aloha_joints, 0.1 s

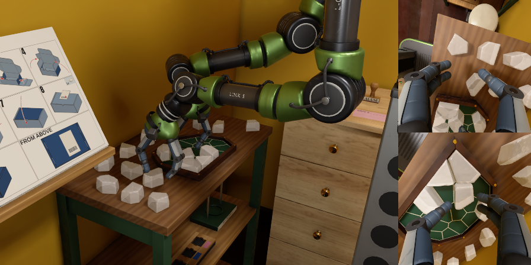R joints -37 22 56 -6 -108 -12, 461 61 67, 11 12 -99, 64 75 17, 45, tips 0 -32 145, 12 30 147, -12 30 147. L joints -4 -13 98 -22 -50 -161, 434 256 80, -4 17 -98, 98 19 0, 50, tips 0 34 146, 12 -33 147, -12 -33 147. Torso joints 797. Base. Camera -119 1072 641, 43 -80 -42, -87 -49 4
[-0.062, -0.223, 1.718, -0.386, -0.872, -2.804, 0.39, 0.000, 0.034, 0.146, 0.012, -0.033, 0.147, -0.012, -0.033, 0.147, -0.652, 0.386, 0.981, -0.113, -1.885, -0.211, 0.36, 0.000, -0.032, 0.145, 0.012, 0.030, 0.147, -0.012, 0.030, 0.147, 0.797, 0.000, 0.000, 0.000]

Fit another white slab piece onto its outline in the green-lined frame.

[-0.073, -0.083, 1.526, -0.611, -0.883, -2.764, 0.40, 0.000, 0.034, 0.146, 0.012, -0.033, 0.147, -0.012, -0.033, 0.147, -0.534, 0.250, 1.252, -0.171, -1.921, -0.342, 0.39, 0.000, -0.033, 0.145, 0.012, 0.033, 0.147, -0.012, 0.033, 0.147, 0.797, 0.000, 0.000, 0.000]
